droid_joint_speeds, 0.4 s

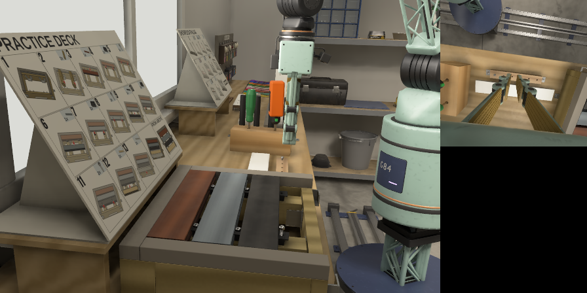R joints -12 26 123 2 30 40, 622 127 114, 1 2 -100, 49 87 2, 17. Torso joints 17. Base. Camera 1185 1058 388, -35 -89 -28, -93 36 3

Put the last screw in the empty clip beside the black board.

[0.20, 0.01, 0.25, 0.00, -0.27, -0.20, 0.90, 0.000, 0.000, 0.000, 0.000]
